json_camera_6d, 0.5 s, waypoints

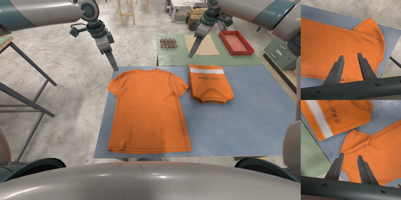R 250 -278 676, -11 51 86, -55 69 -48, 42. L -189 -184 604, 10 51 86, -38 -78 50, 42. Base. Head 0 57. Camera 1503, 0 -54 -84
{"right": {"position": [0.250, -0.278, 0.676], "rotation": [0.831, 0.518, -0.202, -0.546, 0.689, -0.477], "gripper": 0.042}, "left": {"position": [-0.189, -0.184, 0.604], "rotation": [-0.919, 0.378, -0.111, -0.380, -0.776, 0.504], "gripper": 0.042}, "base": [0.000, 0.000, 0.000], "head": [0.000, 0.999]}

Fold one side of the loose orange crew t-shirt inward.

{"right": {"position": [0.253, -0.217, 0.719], "rotation": [0.389, 0.780, -0.490, -0.921, 0.323, -0.218], "gripper": 0.040}, "left": {"position": [-0.072, -0.028, 0.577], "rotation": [-0.715, 0.593, -0.370, -0.699, -0.603, 0.385], "gripper": 0.038}, "base": [0.000, 0.000, 0.000], "head": [0.000, 0.998]}
